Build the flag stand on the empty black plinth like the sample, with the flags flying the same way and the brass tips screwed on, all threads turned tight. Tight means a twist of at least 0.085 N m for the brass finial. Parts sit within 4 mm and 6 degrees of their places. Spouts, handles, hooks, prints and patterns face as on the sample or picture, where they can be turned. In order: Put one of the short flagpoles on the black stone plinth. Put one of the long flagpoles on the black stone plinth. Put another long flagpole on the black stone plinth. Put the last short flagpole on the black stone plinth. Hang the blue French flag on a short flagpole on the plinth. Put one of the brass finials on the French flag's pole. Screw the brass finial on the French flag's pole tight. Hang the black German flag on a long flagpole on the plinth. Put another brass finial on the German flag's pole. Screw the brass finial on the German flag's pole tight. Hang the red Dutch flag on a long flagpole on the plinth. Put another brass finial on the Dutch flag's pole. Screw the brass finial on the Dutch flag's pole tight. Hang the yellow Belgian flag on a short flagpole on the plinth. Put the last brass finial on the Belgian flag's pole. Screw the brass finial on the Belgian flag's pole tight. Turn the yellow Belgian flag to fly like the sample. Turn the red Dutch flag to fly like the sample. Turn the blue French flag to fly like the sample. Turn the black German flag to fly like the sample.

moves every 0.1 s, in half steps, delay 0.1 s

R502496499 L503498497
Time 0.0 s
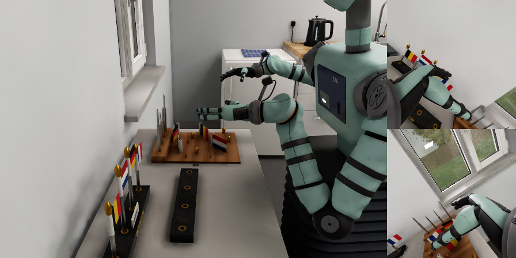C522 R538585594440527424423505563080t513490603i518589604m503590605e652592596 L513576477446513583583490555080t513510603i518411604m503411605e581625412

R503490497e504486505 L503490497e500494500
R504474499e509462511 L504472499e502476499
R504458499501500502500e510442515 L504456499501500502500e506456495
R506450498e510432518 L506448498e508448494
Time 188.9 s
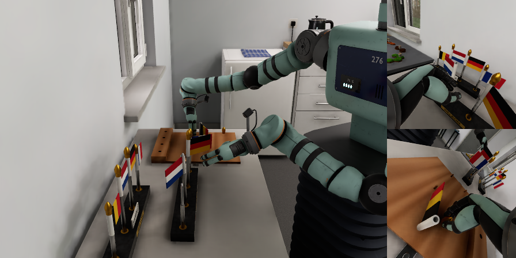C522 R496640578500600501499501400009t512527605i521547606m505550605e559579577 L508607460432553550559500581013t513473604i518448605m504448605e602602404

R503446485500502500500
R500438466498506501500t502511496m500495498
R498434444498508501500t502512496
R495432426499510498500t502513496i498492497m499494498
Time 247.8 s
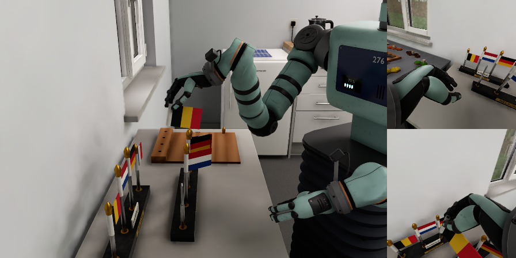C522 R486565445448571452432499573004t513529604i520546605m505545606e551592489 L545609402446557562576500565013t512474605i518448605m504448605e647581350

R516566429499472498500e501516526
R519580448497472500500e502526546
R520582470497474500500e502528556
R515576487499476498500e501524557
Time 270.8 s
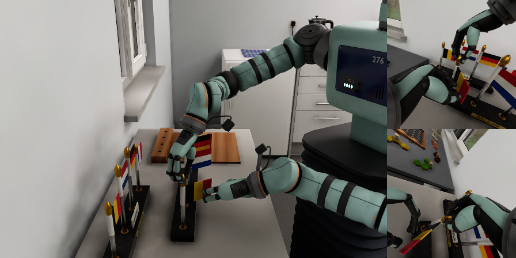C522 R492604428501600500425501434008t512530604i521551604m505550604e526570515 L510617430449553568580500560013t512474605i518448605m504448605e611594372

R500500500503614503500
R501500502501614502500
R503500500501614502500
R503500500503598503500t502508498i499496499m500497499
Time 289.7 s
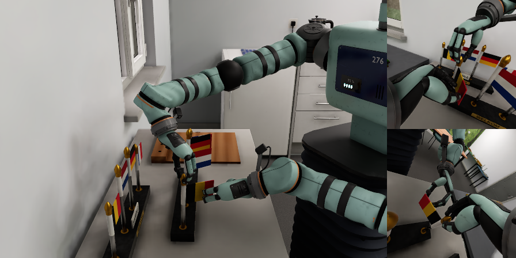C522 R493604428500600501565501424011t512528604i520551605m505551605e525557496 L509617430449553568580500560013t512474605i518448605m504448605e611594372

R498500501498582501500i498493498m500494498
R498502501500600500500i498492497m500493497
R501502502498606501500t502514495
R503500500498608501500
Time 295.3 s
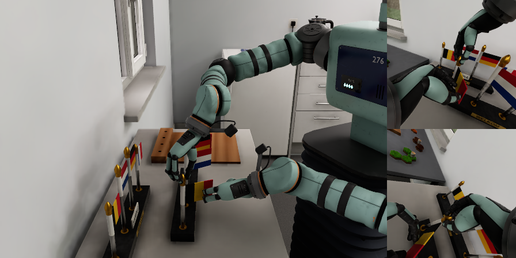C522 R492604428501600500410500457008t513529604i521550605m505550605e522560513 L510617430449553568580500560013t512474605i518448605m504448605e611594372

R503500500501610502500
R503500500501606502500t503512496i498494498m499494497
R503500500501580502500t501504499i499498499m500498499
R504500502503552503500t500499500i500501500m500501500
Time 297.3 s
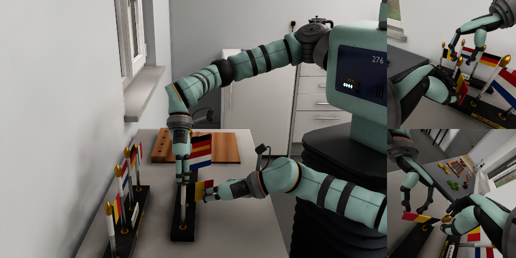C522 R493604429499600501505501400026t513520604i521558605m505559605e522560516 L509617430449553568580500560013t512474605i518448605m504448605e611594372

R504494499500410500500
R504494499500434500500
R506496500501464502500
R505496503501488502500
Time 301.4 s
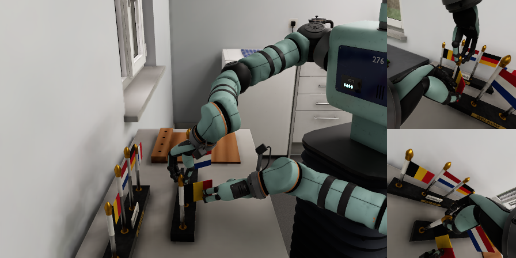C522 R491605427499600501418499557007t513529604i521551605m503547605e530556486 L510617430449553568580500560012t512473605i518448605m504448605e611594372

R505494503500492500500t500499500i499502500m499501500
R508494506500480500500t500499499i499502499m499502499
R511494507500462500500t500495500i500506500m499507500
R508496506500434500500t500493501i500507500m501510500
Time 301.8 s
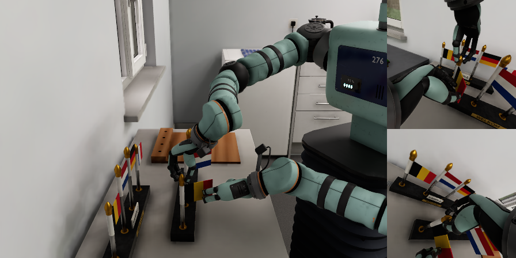C522 R492604428500600501414499550011t513527604i520553605m501549605e528557489 L509617430449553568580500560013t513474605i518448605m504448605e611594372

R504496505500410500500i499507500m503508501e473506580 Lt500499500
R501496504500398497500i499502500
R501498504500396497500i500499500m503501500
R501496502499396498500
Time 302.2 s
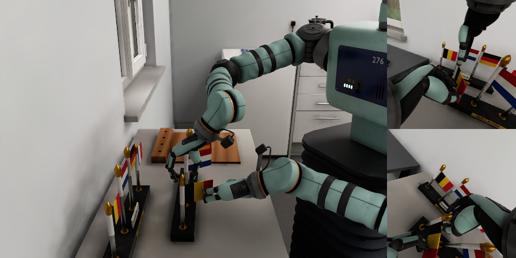C522 R493604428500600501400500491026t513521604i520561605m503558605e523558505 L510617430449553568580500560013t513473605i518448605m504448605e611594372

R501496502500396500500
R500496503500396500500i500499500
R500498500499398498500
R500496500497414497500
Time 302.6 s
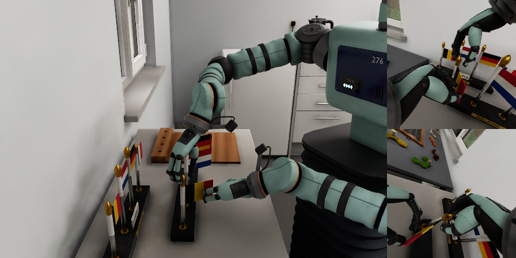C522 R493604429499600502437501422026t513520604i520560605m505558605e521558519 L509617430449553568580500560013t513474605i518448605m504448605e611594372

R498496501499438498500
R500496500499466498500 Lt500499499
R503496500499488498500
R503496500
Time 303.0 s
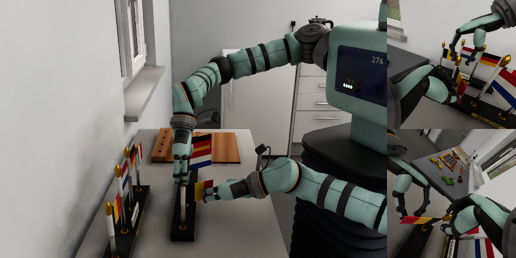C522 R493604429500600501481500402026t513520604i520559605m505558605e521559520 L509617430449553568580500560014t513475605i518448605m504448605e611594372

Rm501501500 Lt500498499
Lt500498500
Lt500498500
hold
R502498499 Lt500498500
Rm499499500
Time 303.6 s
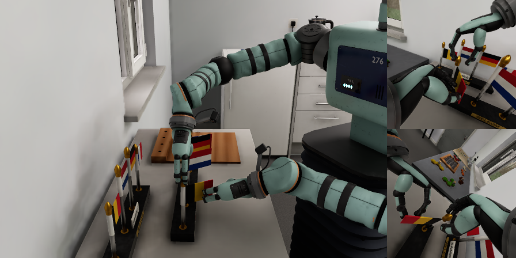C522 R493604428500600500482500402026t513520604i520559605m506559605e521559520 L509617430449553568580500560013t513474604i518448605m504448605e611594372

Lt500498500
hold
hold
R500496494t500505500i500496500m500496500
R499496490
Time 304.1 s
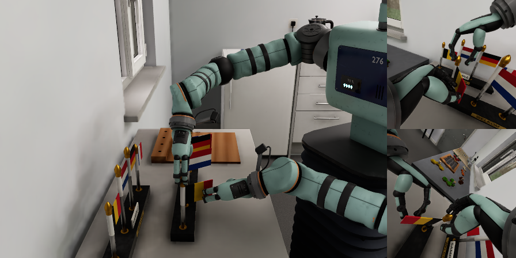C522 R493604428500600500482500402026t513520604i520559605m505559605e521559520 L509617430449553568580500560012t513473605i518448605m504448605e611594372

R499496493t500505500i500495500m500496500
Rt500504500i500495500m500496500 Lt500501500
R503496500498502501500t500504500i500495500m500496500
Rt500504500i500495500m500496500
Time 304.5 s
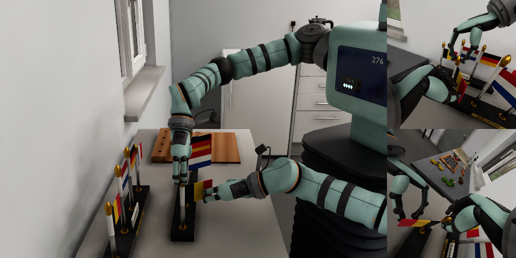C522 R492604427500600500482500402015t513526605i520553605m505554605e521559518 L509617430449553568580500560012t513472605i518448605m504448605e611594372

R501496502500502500500t499500500i500495500m500495500
R501498502500504500500t500506498i499498499m500498499
R503500500500506500500t502517494i498494497m500495497
R503502500500514500500t503526489i498491496m500491495
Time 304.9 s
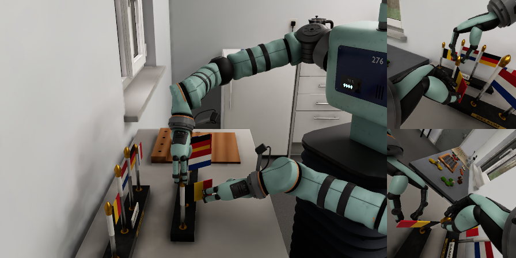C522 R492604427500600500479500402011t513526605i520549606m505550605e521559518 L509617430449553568580500560013t513474605i518448605m504448605e611594372

R500500503501534502500t503526488i498488495m500489494
R498500504501554502500m499488494
R500502503500568500500t503524489m499487494
R501502502500576500500
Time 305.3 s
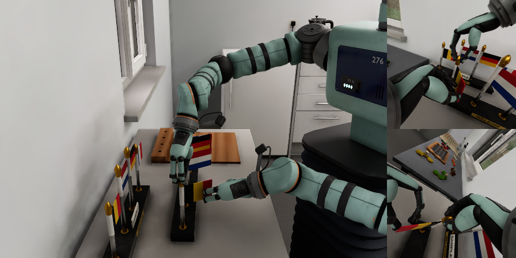C522 R492604427499600500456500410007t511530604i521549605m505552605e521558519 L509617430449553568580500560013t513473605i518448605m504448605e611594372

R500500500500580500500t507523490
R500500500500582500500
R503502500500582500500t510524489i498492497m499486493
R503500500501578502500
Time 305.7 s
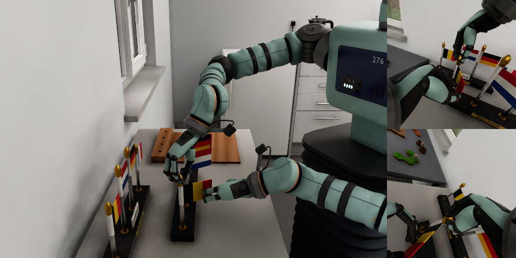C522 R491604427500600500413500450007t508530603i520547604m505552605e521557513 L510617430449553568580500560012t513473605i518448605m504448605e611594372

R503500500501564502500
R503500500501546502500
R503500500501526502500
Rt512524489m499485493
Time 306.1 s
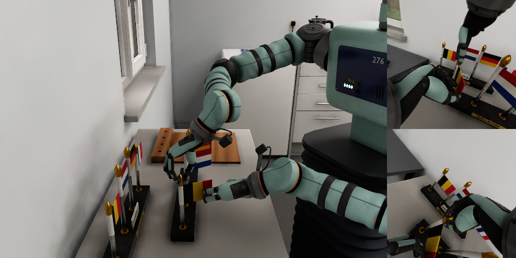C522 R491604427499600500400499496006t508531603i521547604m505553605e523558503 L510617430449553568580500560013t512473605i518448605m504448605e611594372

R503500503502502499500
hold
hold
R503498500502492499500t514522490m500487494
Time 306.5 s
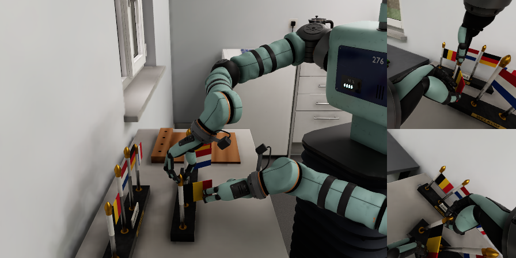C522 R491604427499600500400499500006t508531603i520547604m504553605e524558502 L510617430449553568580500560013t512473605i518448605m504448605e611594372

R503496500502480499500t514519492i498494497m500488495e496492511 Lt501501500
R501496502503464497500t513517493i498495498m500489495
R501494502504448499500t511515494
R503494503506434498500t509514495
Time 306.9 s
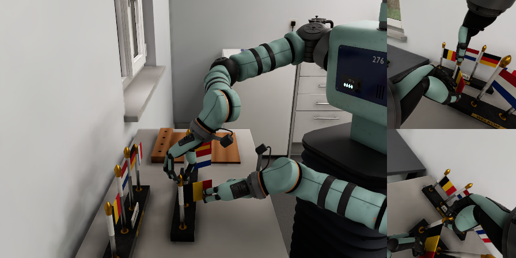C522 R491604427500600501401500485007t512530604i520548604m504552605e523557505 L509617430449553568580500560013t513474604i518448605m504448605e611594372

R501496502506424495500t507513495i498494498m500491496
R501496502506416495500t504513496
R501496502506412495500m500494498
R503496500505414493500t500513496
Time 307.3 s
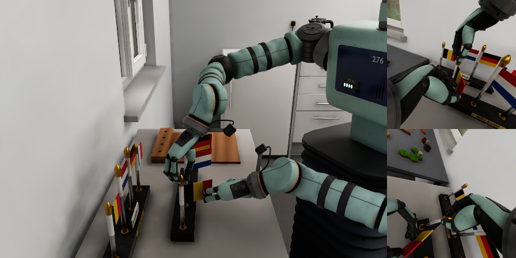C522 R491604427500600506425504434008t518529604i520550605m504550604e521556514 L509617430449553568580500560014t513474605i518448605m504448605e611594372

R500496500506418492500t498512496 Lt500499500
R500496500506428492500t497512496m501496498
R502496499504440492500t497511496i499494498m501497498
R504496499502458496500t496511496
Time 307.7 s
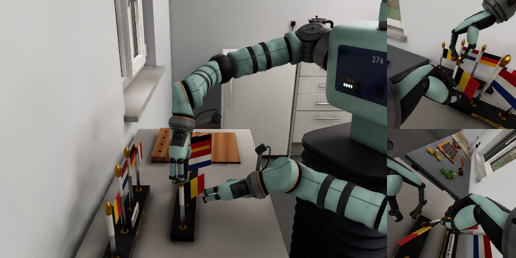C522 R491604427500599511477511403008t519529604i520550605m504549604e521556513 L509617430449553568580500560013t513474605i518448605m504448605e611594372

R504496502502474499500t496510496
R503496503502488499500t497511496
Rt498513496m500495498
hold
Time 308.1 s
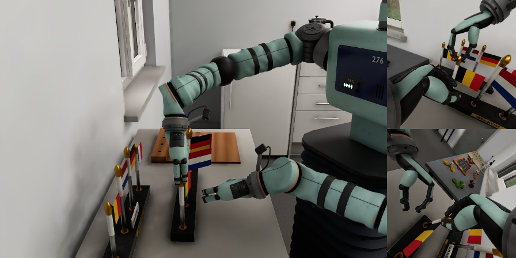C522 R491604427500599512499512401009t515528604i520549605m505551604e522557510 L509617430449553568580500560013t513473604i518448605m504448605e611594372

Rt499511496i499496499
R503496500500496500500t499509497i499497499m500496498
R504496502500480497500
R504498502502468496500t498509497
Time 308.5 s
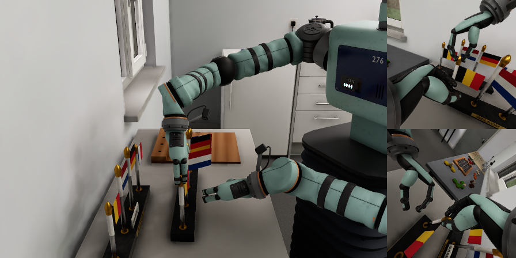C522 R491604427500599512501512401009t515528604i520549605m505551605e522557510 L509617430449553568580500560013t513473604i518448605m504448605e611594372

R504498499500476497500m500495498
R503498500t499508498m500496499
Rt500503500i500499500m500499500
R503500503t501500500i500501500m500501500
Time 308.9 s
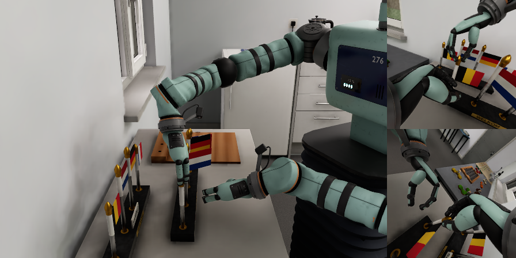C522 R491604427500599512517512402009t514528605i520549605m505551605e523557506 L509617430449553568580500560013t513473604i518448605m504448605e611594372

Rt501499500i500502500
Rt500498499i500503500m500502500
Rt500498499i500503500m500503500
Rt500494499i500506500m500507500
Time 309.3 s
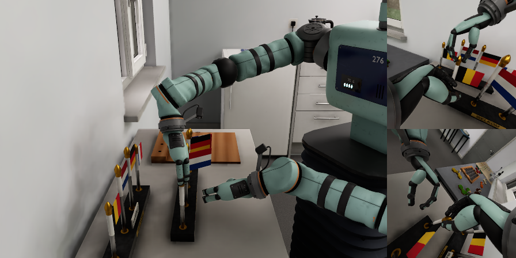C522 R491604427500599512517512402013t514526605i520551605m505553605e523557507 L510617430449553568580500560013t513473604i518448605m504448605e611594372

Rt499492500i500508500m500508500
Ri500507500
hold
Rt499498500
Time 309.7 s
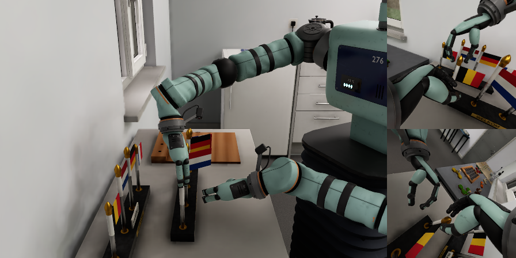C522 R491604427500599512517512402028t514519604i520559605m505560605e523557507 L509617430449553568580500560013t513473604i518448605m504448605e611594372

hold
hold
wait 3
R503496503493498501500t500501500m500501500
R502496506486498502500t500505499i500499500m500499500
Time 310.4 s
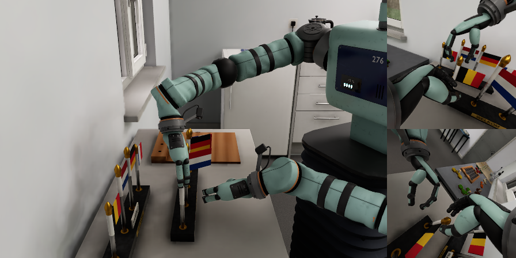C522 R491604427500599511517511402031t513518604i520561605m505561605e523557507 L509617430449553568580500560013t513473604i518448605m504448605e611594372

R502496509484500500500t500502500
R501496510484502500500t500501500m501500500
Rt500505500i500498500m500498500
R501496502497502500500t500503500i500496500m500496500
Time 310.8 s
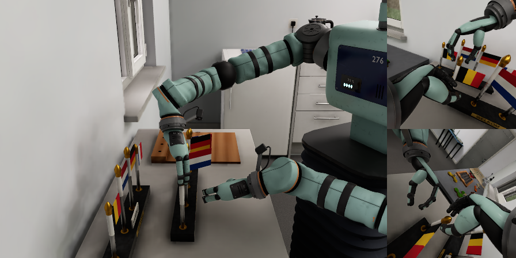C522 R491604428500600500517500401028t513520604i520560605m505561605e523561512 L509617430449553568580500560013t513473604i518448605m504448605e611594372

Rt500508500i500491500m500491500
R503498500t500503500i500491500m500490500
Ri500496500m500496500
R503496503500498500500t500502500i500497500m500496500
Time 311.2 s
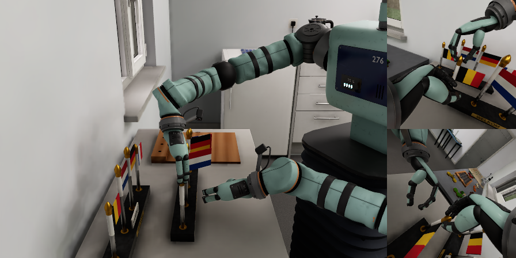C522 R491604428500600500516500401013t513526604i520551605m505552605e523561513 L509617430449553568580500560013t513473604i518448605m504448605e611594372

Rt500503499i500499499m500500499
R503498500t500507498i500497499m500498499
R503496497503500500500t500508498i499497499m500498499
R503496495508502501500i499496499m500496499
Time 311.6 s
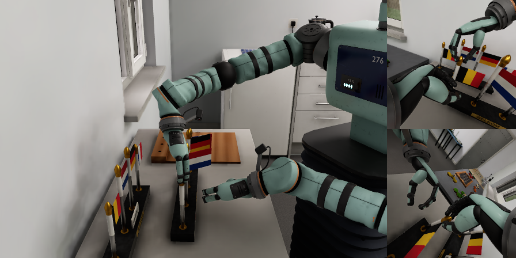C522 R491604428500600500517500401012t513527604i520551605m505552604e523561513 L509617430449553568580500560013t513473604i518448605m504448605e611594372

R505496493511506501500t501507498
R503494495513508500500i499495499
R502494496513506500500t501508498m500496499
R503496497508504501500
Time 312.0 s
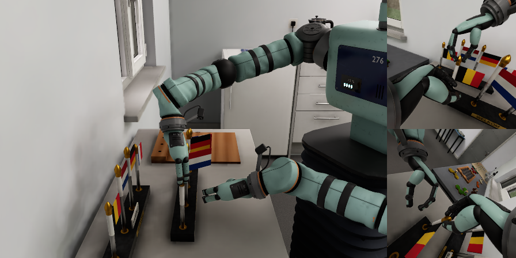C522 R491604427500600509513509401010t513527604i520550605m505551605e522559510 L509617430449553568580500560013t513473604i518448605m504448605e611594372

R503496500506502500500t501509497m500496498
Rt501510497
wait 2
Rt501511497
Rm499496499
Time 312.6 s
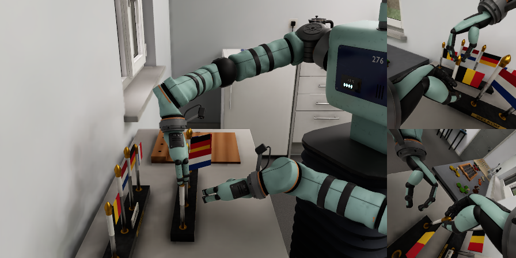C522 R491604427500599512512512401010t513527604i520550605m506551604e522557507 L509617430449553568580500560013t513473604i518448605m504448605e611594372

R503498503500502500500i499495498
R503500503t500508498i500496499m500496499
Rt500503499i500499499m501499499
R503500500t500499500i500501500m501501500
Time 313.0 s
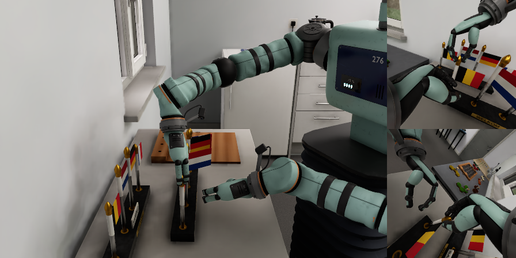C522 R492604427501599512511512401010t513527604i520550605m505551605e522557508 L509617430449553568580500560013t513473604i518448605m504448605e611594372

Rt500499500i500502500m500502500
Rt500498500i500502500m500502500
Rt500498500i500503500m500503500
Rt500494500i500507500m500506500
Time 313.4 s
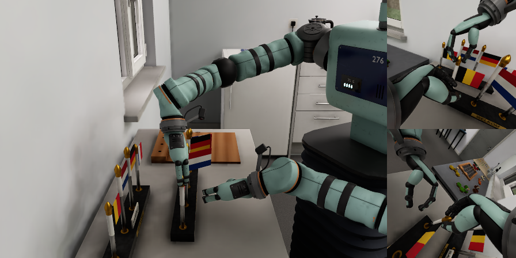C522 R492605427501599512511512401015t513525604i520552605m506553604e522557508 L509617430449553568580500560013t513473604i518448605m504448605e611594372

Rt500493500i500508500m500507500
Rm500506501
hold
hold
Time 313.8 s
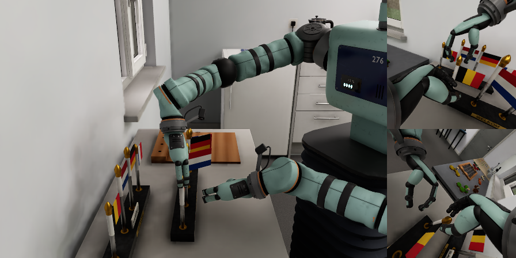C522 R492605427501599512511512401029t513519604i520560605m506560605e522558508 L509617430449553568580500560013t513473604i518448605m504448605e611594372

R501478502i500501500 L511498488
R503460503498500501500 L522496476
R505452506496504501500 L540490477501498502500
R505448512494512500500 L557484484504498505500e548506476
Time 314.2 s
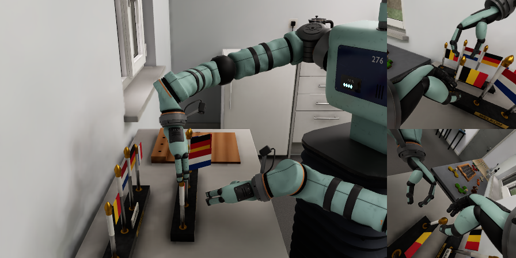C522 R492599427500599511510511401030t513518604i520561605m506561605e522556508 L513616427449553568580500560013t513473604i518448605m504448605e614594370

R503446526490526501500 L567478493504498505500
R505450537486540502500 L571476501505496503500
R507454546486548502500 L571474503507496505500
R507456549490550501500 L572474505508496506500e566512497
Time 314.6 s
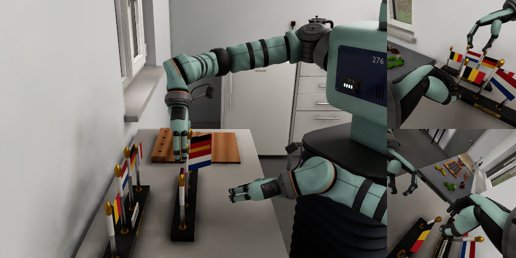C522 R492590432501600504491504400030t513518604i520561605m506561605e520552520 L525613425446550568578500562013t513473604i518448605m504448605e626596366

R507458552496550501500 L573482506507496505500e568512500
R508466553500550500500 L570490506507496505500e568514506
R508484556500552500500 L555498503504496505500e556510508
R507502555500550500500 L537502503503498503500
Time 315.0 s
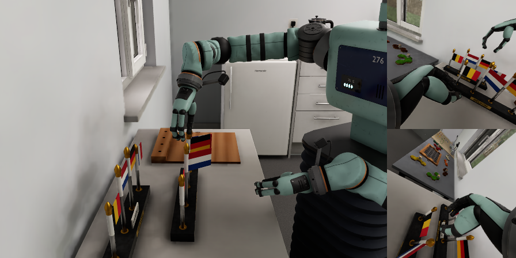C522 R494581444500600499450499413030t513518604i520561605m506561605e520545536 L542609426442543569576500565013t513473604i518448605m504448605e642599366

R505522543502546499500 L518502503
R502538527502542499500 L507500502
R502542512500526500500
R504538505500510500500t500502500i500498500m500499500
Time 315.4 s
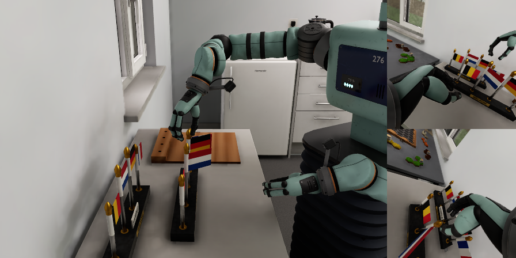C522 R494587453500600500425499434030t513518604i520561605m506561605e522544542 L546609427441542568576500565013t513473604i518448605m504448605e648600367

R503532503t500504499i500499500m500498499
R501528502t500501500i500499500m500499500
R503516500t500503500i500499500m500498500
Rt500507499i500497500m500496499
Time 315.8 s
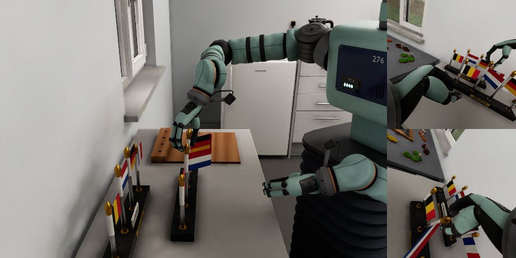C522 R494594453500600500423500436027t513520604i520560605m506559605e522549542 L546609427441542569576500565013t513473604i518448605m504448605e648600367

Rt500499500i500499500m499500500
Rm500501500
Rt500496501
hold
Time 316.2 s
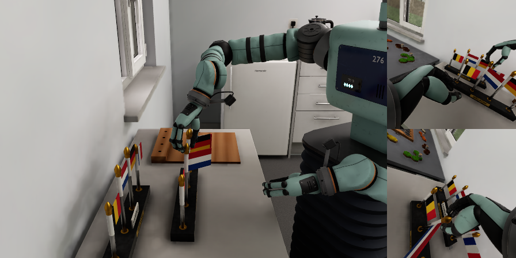C522 R494595453500600500423500436026t513520604i520559605m505558605e522549542 L546609427441542569576500565013t513473604i518448605m504448605e648600367

R503496500502500499500t500502500i500498500m500498500
R503496500502502499500t500506500i500492500m500492500
R503496500500504500500i500491500m500496500
Rt500505500i500495500m500495500
Rt500505500i500497500m500496500
